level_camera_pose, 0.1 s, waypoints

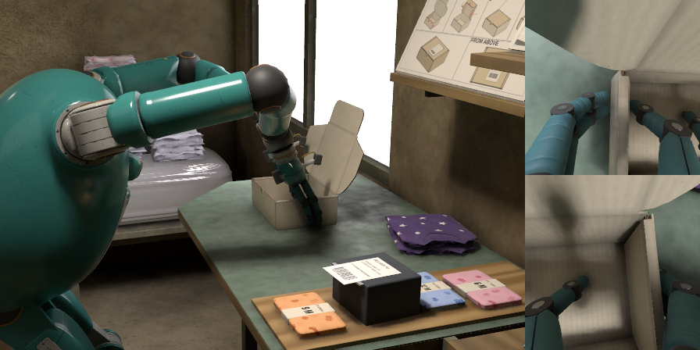R 111 548 1578, 37 93 -1, 25 -10 -96, 67, tips 0 -42 145, 12 42 147, -12 42 147. L 83 543 1750, 34 94 -1, 26 -10 -96, 27, tips 0 32 146, 12 -13 146, -12 -12 147. Base. Camera 571, 0 27 96, 100 0 0
R528637644537593499525490404067t500500500i500500500m500500500 L521636688534594499526490404027t500500500i500500500m500500500 B500500500

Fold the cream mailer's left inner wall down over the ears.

R527640644536593497525487404068t500496501i500498500m500497500 L521636688534594499526489404020t500498500i500507500m500506500 B500499500
